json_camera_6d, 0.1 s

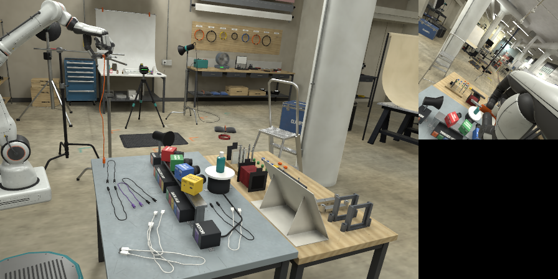R -518 -404 1558, 26 88 41, 89 -38 25, 1, tips 25 50 155, 26 80 156, 9 64 89, -15 61 79, -31 59 72. Base. Camera 836, 8 -95 -31
{"arm": {"position": [-0.518, -0.404, 1.558], "rotation": [-0.372, -0.304, 0.877, 0.893, -0.377, 0.248], "gripper": 0.001, "thumb": [0.025, 0.050, 0.155], "index": [0.026, 0.080, 0.156], "middle": [0.009, 0.064, 0.089], "ring": [-0.015, 0.061, 0.079], "little": [-0.031, 0.059, 0.072]}, "base": [0.000, 0.000, 0.000]}

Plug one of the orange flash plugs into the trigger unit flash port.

{"arm": {"position": [-0.539, -0.418, 1.593], "rotation": [-0.379, -0.311, 0.872, 0.891, -0.376, 0.253], "gripper": 0.000, "thumb": [0.026, 0.057, 0.152], "index": [0.027, 0.073, 0.152], "middle": [0.009, 0.064, 0.089], "ring": [-0.015, 0.061, 0.079], "little": [-0.031, 0.059, 0.072]}, "base": [0.000, 0.000, 0.000]}
